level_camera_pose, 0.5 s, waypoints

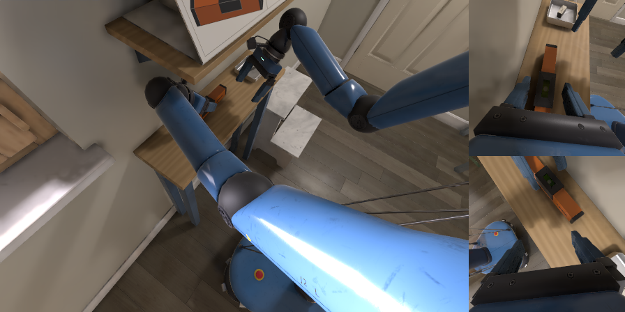R 100 521 544, -43 87 -25, -50 0 87, 94. L -47 539 488, 37 72 59, 84 1 -54, 64. Base. Camera 1394, 9 88 47, 99 -10 0
R525630386457587475450500587094 L488635372537572559584501446064 B500500500

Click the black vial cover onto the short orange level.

L496631359521580557594498467094
